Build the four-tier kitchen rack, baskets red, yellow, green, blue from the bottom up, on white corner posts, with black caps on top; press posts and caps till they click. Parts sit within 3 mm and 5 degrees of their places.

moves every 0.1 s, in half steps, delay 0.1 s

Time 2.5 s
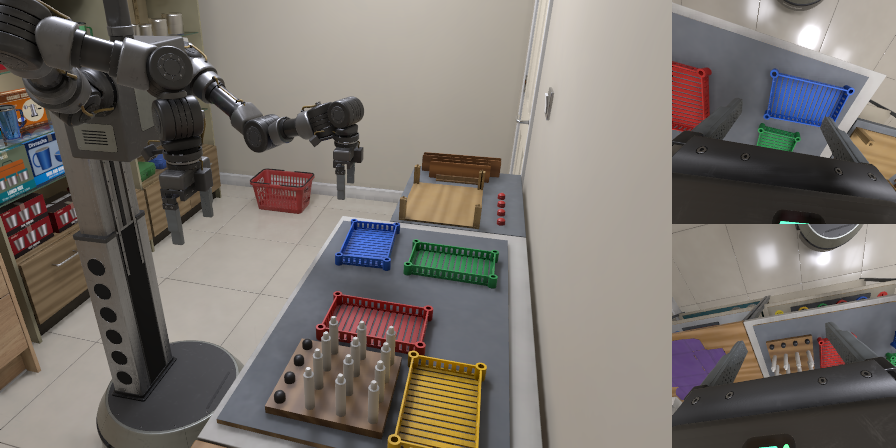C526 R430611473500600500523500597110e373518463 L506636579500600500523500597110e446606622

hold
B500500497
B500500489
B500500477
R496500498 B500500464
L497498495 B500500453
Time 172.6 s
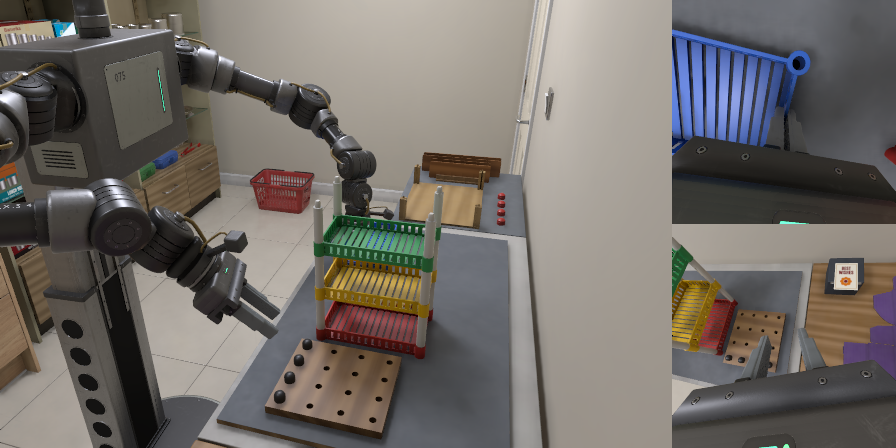C526 R476623413570571503505500400038e377561374 L519688569514599497477500403003e480585612

L500450500
L498434501
L500422500
L499416498e513444516
L498408494
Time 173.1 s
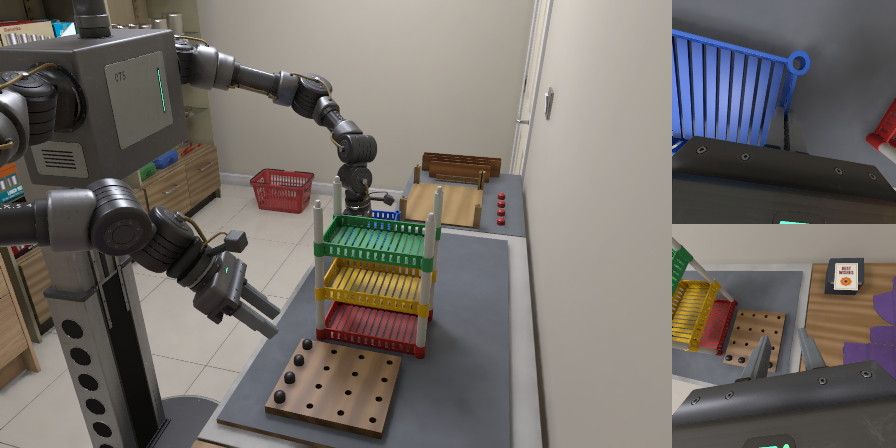C526 R476623413570571503505500400038e377561374 L519675568514599497478500403003e482577617

L495408489
L493418483501508502500
L491432479501518502500
L490430471500530500500
L487422466500536500500
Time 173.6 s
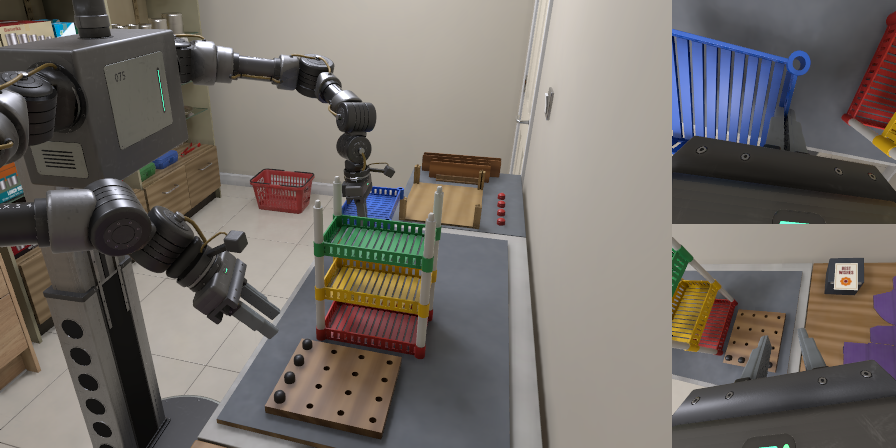C526 R476623413570571503505500400038e377561374 L518653565513599496472500404003e484564619

L486418461500538500500e513428479
L485418460501538502500e510424476
L486420461502540499500e505430479
L484424462502540499500e502426474
Re500494500 L485428464500540500500e498424472
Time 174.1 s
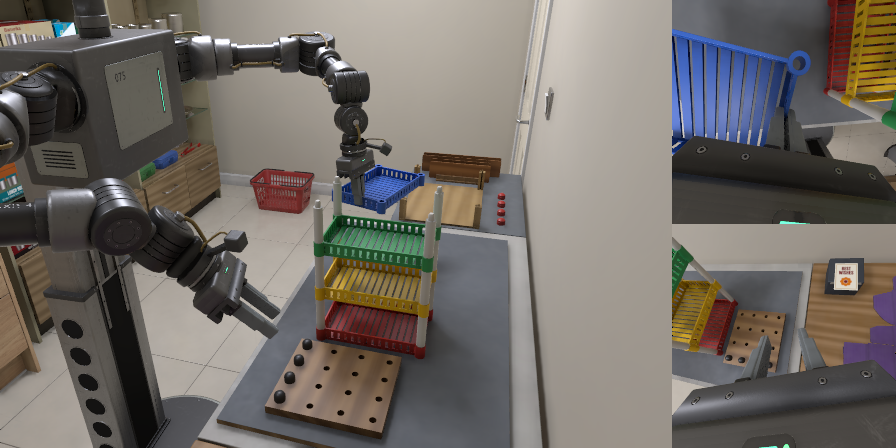C526 R476622413570571503505500400038e377561374 L514633555511599492441500419003e486548616

L485428464500540500500e497426473
L485434464500540500500e495436472
L487440466502538499500
L487442466502538499500
L487446466500538500500
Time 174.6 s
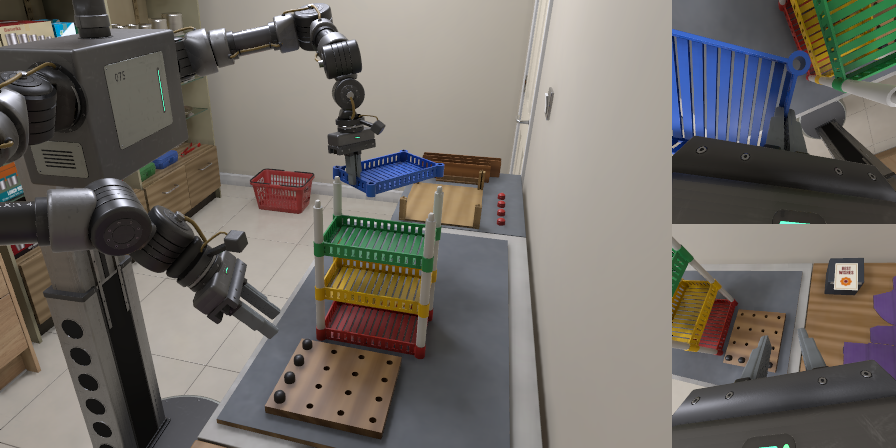C526 R476623413570571503505500400038e377560374 L511616546508599488417500445003e485530609

L487452466500538500500
L488456467500538500500
L488462472502532499500
L489470473502526499500
L487466466499524498500
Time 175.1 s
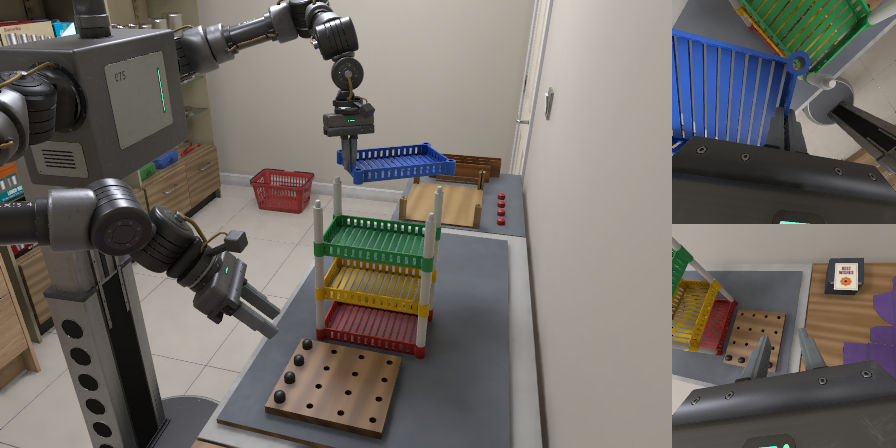C526 R476623413570571503505500400038e377560374 L507604538503599487403500475003e484522603

L483462456499524498500
L476460439500530500500
L470464424502536499500
L467478411501538497500
L465490408499538498500
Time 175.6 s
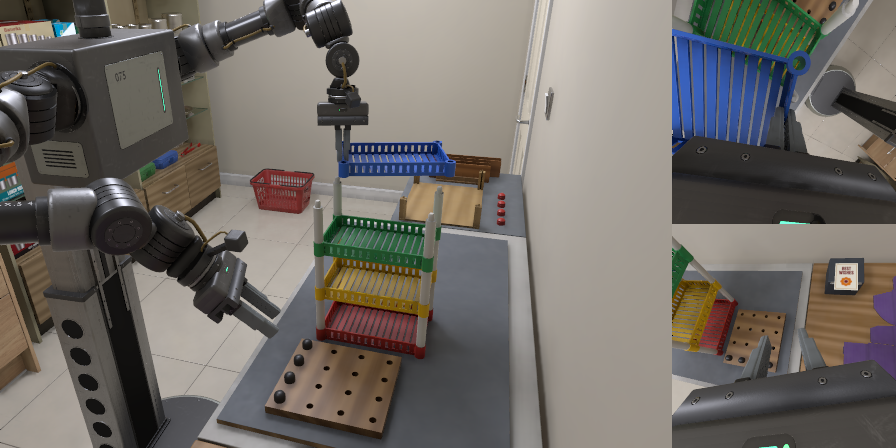C526 R476622413570571503505500400038e377560374 L502595525500599486400500501003e482516591

L468498416500534500500
L476502432499528498500
L485508457499516498500
L491510479499506498500
L497508495
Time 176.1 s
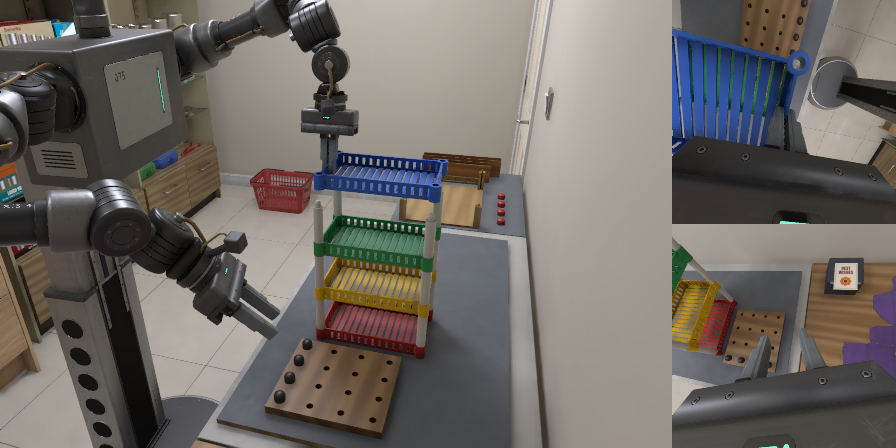C526 R476623413570571503505500400038e377560374 L495595505496599487404500528003e479515573

hold
hold
hold
hold
L499504498
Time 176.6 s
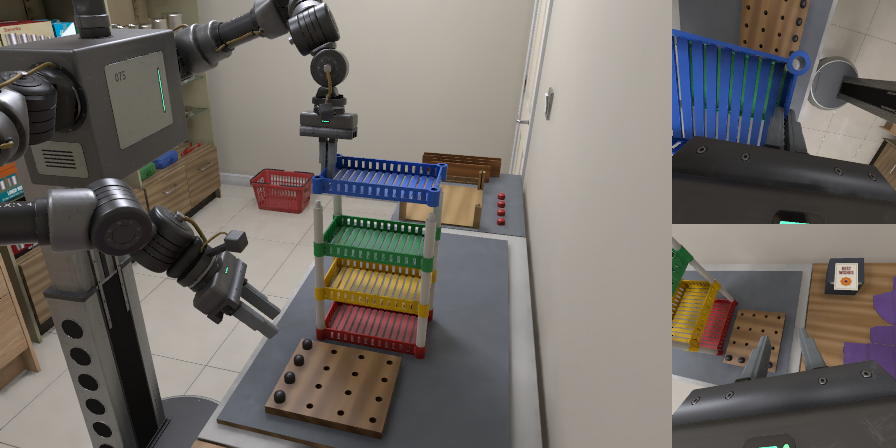C526 R476623413570571503505500400038e377560374 L495596504496599487404500528003e479516572

L500512500
L498518501
L498522501
L500522500
L500520500
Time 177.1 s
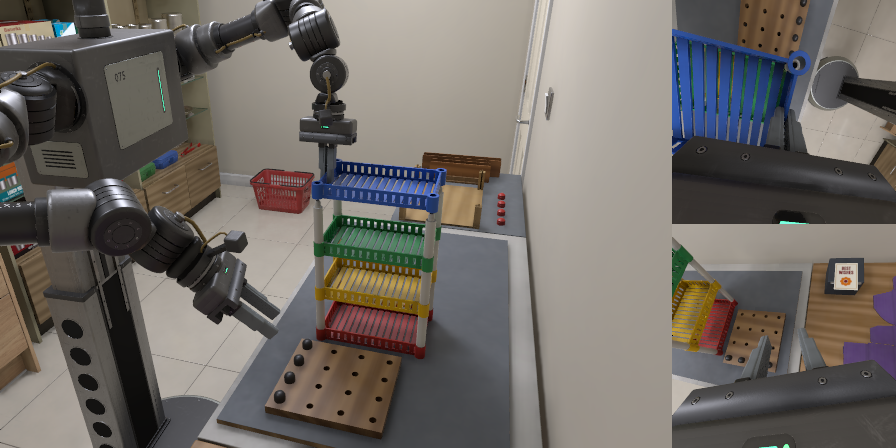C526 R476623413570571503505500400038e377560374 L495599504496599487404500528003e480518572

L500518500
L500518500
L500514500
L500508500
hold
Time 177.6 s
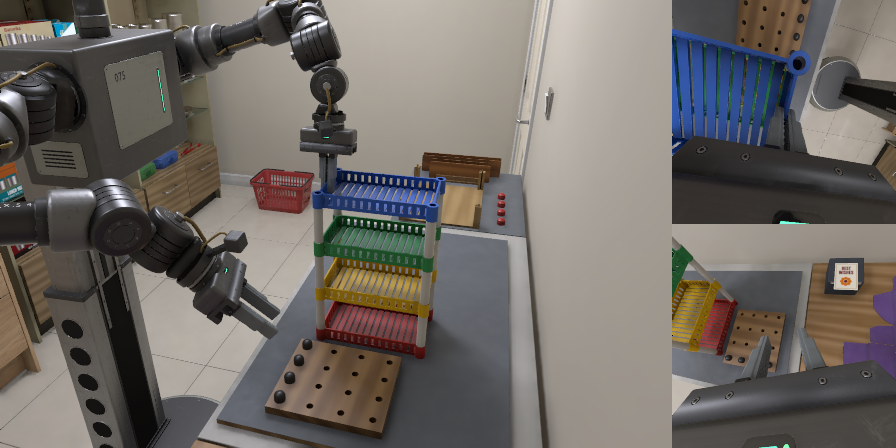C526 R476623413570571503505500400038e377560374 L495604504497599487404501528003e481521571

hold
hold
R501508509 L499506503501500502521
R502520521500498500500 L499504503
R504538538500494500500 L500492500
R504554553500490500500 L500474500
